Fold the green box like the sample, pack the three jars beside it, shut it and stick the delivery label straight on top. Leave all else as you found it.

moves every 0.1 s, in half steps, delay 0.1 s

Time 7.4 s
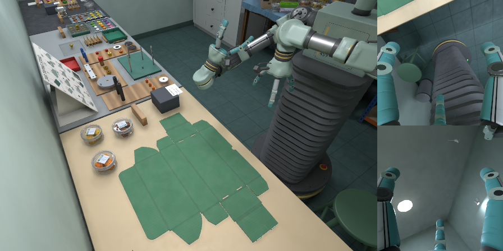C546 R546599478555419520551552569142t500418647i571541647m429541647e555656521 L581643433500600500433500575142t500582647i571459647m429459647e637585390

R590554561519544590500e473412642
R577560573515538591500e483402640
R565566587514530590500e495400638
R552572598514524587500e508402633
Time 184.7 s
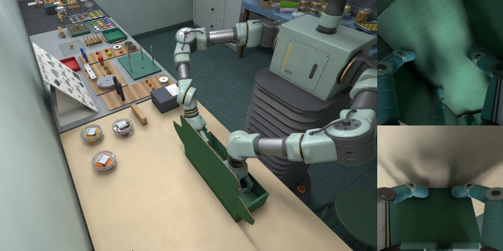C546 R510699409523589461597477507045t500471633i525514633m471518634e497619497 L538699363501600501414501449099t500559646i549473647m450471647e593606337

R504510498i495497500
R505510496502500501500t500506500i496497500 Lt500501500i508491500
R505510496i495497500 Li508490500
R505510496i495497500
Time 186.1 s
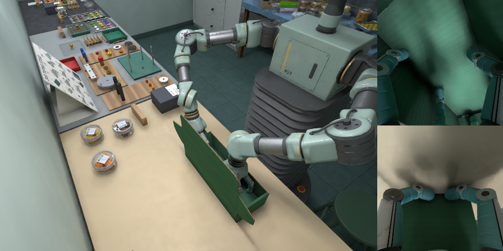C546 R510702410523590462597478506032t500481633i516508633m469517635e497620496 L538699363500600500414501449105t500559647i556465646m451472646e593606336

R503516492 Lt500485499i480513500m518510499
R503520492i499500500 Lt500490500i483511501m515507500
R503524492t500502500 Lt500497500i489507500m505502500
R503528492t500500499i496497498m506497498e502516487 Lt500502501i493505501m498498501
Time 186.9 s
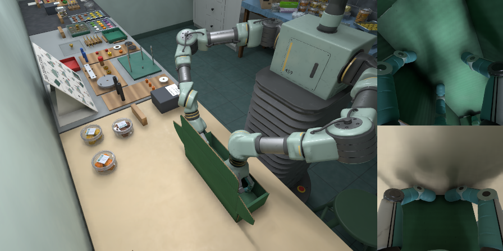C546 R510702410522590462598479506029t500483631i515509631m471516634e497620495 L539699363501600500414500449082t500549646i546473646m461479645e593606337

Lt500507500i502499501
Lm491494501
R505528493 Lt500507500
R505534493 Lm492495501
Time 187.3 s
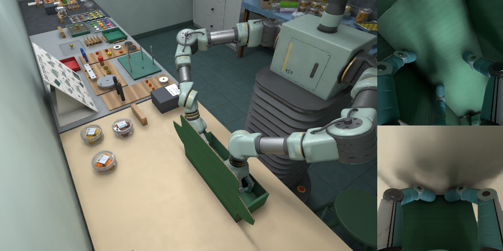C546 R510702410522590463598479506028t500483631i515509631m472516634e497620495 L539699363501600500414501449087t500553646i546473646m459477645e593606337

R505540493 Li503499501
R505546493
R505550493
hold
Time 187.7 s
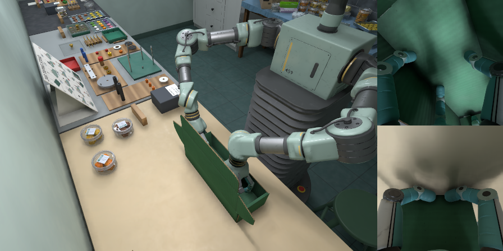C546 R510702410521590463598479505028t500483630i515509630m472516634e497620494 L539699363501600500414501449089t500555646i546473646m456476645e593606337

hold
hold
hold
hold
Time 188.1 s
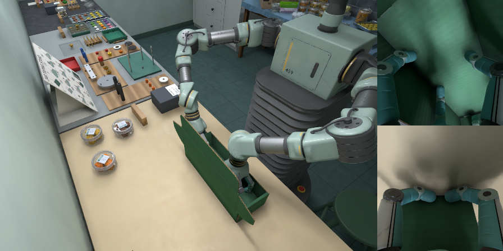C546 R510703410521591463598480505028t500483630i515509630m472516634e497620494 L539699363501600500414501449091t500555646i547474646m455475646e593606337

Lt500502500
hold
hold
hold
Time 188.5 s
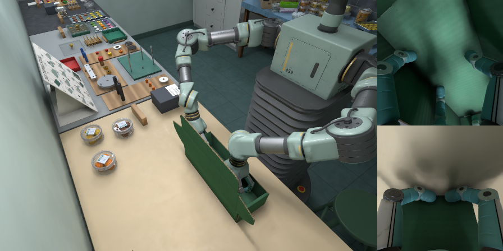C546 R510703410521591463598480505028t500484630i515509630m472516634e497620494 L539699363501600500414501449091t500556646i547474646m454475646e593606337

hold
R506536495
R505524496t500498501i498498501
R505512496t500493502i504501502
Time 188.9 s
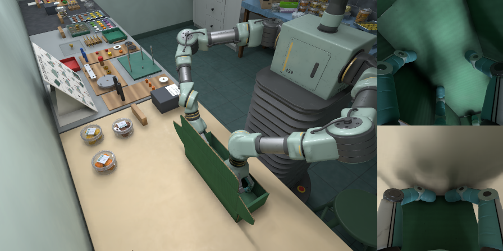C546 R510703410521591463598480505028t500484630i515509630m472516634e497620494 L539699363501600500414501449092t500556646i547474646m454475646e593606337

R503500495t500489503i508504502m503498499
R503488495t500489503i509506502
R504478498t500490503i510507503m503498499
R503478500t500492503i508506503
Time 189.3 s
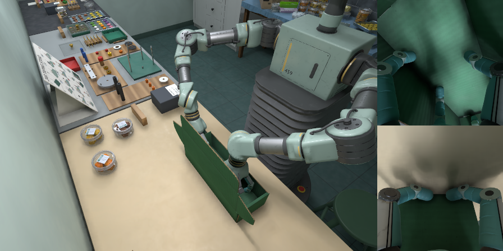C546 R510702409522590463597479506034t500477631i519511631m474515633e497620494 L538699363501600500414501449092t500554646i547472646m454473646e593605337

Rt500496501i503502501
Rt500501500i499500500
Rt500502499m503498498
hold
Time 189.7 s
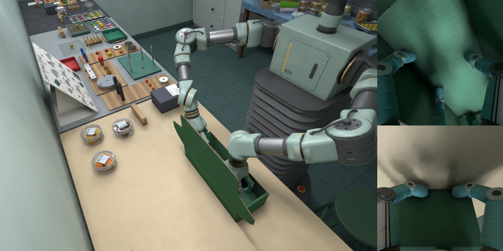C546 R510700409523590462597478506043t500470633i526515633m475514633e497618496 L538699363501600500414501449092t500554646i547472646m454473646e593605337

Ri499499500
Rt500501500
Rt500505500i496497500m502499499
Rt500505500i496497500m501500500
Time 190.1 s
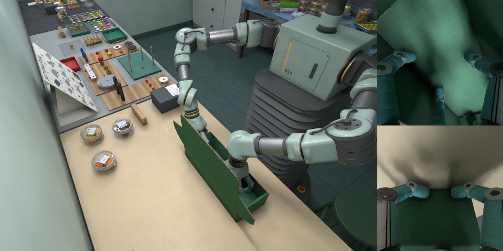C546 R510699409523590462597478507040t500472633i524514633m476514633e497618496 L538699363501600500414501449092t500554646i547472646m454473646e593605337

Rt500504500i495497500
Rt500503500i495497500
Rt500503500i495497500
Rt500503500i495497500
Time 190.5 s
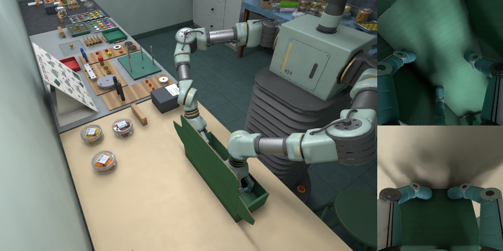C546 R510699409523590462597478506034t500477633i520511633m475514633e497618496 L538699363501600500414501449092t500554646i547472646m454473646e593605337

Rt500503499i494498499m501500499
Rt500504499i494498499
Ri494498499
Rt500503500i494498499
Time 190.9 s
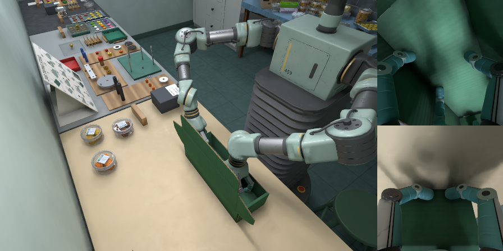C546 R510700409523590462597478506029t500480633i517508634m474515633e497618496 L538699363501600500414501449092t500554646i547472646m454473646e593605336

Rt500503500i493498499
Rt500503500i493498499m501499499
Rt500504500i493498499
Ri492498498
Rt500504499i492498498m502500499
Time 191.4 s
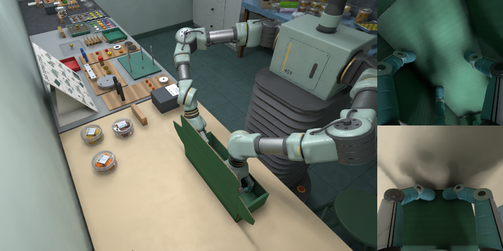C546 R510700410523590462597478506026t500482633i514505635m473515633e497618496 L538699363501600500414501449092t500554646i547472646m454473646e593605336

Rt500504499i492498498
Rt500504499i492498498m502500499
Rt500504499i492499498m499501500
Rt500504499i492499498
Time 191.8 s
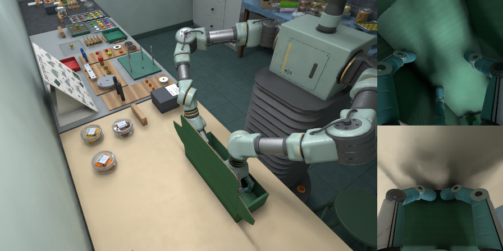C546 R510700410523590462597478506023t500484633i511503635m473516634e497618496 L538699363501600500414501449092t500554646i547472646m454473646e593605336

Rt500504499
Rt500505500
Rt500505499
hold
